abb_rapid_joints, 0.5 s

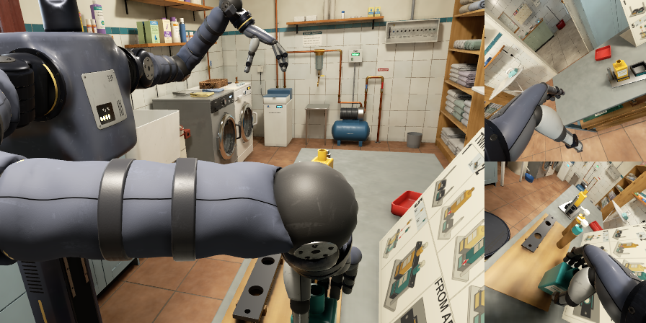R joints 76 61 -82 76 120 -71 -73, 550 -340 108, 0 0 -100, 18 98 0, 68, tips 15 5 124, 21 88 125, 4 88 125, -13 89 121, -28 91 109. L joints 1 84 38 115 86 -93 21, 417 446 346, 0 0 -100, -100 0 0, 96, tips 15 12 123, 21 -106 124, 4 -106 125, -13 -107 122, -28 -104 102. Torso joints 733. Base. Camera 543 -687 425, -18 93 -32, 98 17 -5
T_ROB_R: MoveAbsJ [76.1,61.1,-81.6,76.1,119.5,-71.0,-72.7], vmax, fine, tool0;
T_ROB_R: g_MoveTo 67.5;
T_ROB_R: Set_thumb [14.7,5.5,124.0];
T_ROB_R: Set_index [20.9,88.0,125.1];
T_ROB_R: Set_middle [3.6,88.0,125.0];
T_ROB_R: Set_ring [-12.7,89.2,121.3];
T_ROB_R: Set_little [-27.8,90.7,108.7];
T_ROB_L: MoveAbsJ [0.6,83.8,37.8,115.0,86.1,-93.2,21.1], vmax, fine, tool0;
T_ROB_L: g_MoveTo 96.0;
T_ROB_L: Set_thumb [15.0,12.0,123.1];
T_ROB_L: Set_index [21.1,-105.6,124.2];
T_ROB_L: Set_middle [4.0,-106.2,125.3];
T_ROB_L: Set_ring [-12.6,-106.9,121.5];
T_ROB_L: Set_little [-28.2,-104.4,102.2];
Set_torso [732.7];
Set_base [0.0,0.0,0.0];

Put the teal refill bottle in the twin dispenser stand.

T_ROB_R: g_MoveTo 34.0;
T_ROB_R: Set_thumb [15.7,20.6,124.2];
T_ROB_R: Set_index [20.9,76.7,125.3];
T_ROB_R: Set_middle [3.6,79.0,125.2];
T_ROB_R: Set_ring [-12.7,75.6,121.3];
T_ROB_R: Set_little [-27.7,77.3,109.0];
Set_base [0.2,0.0,0.0];
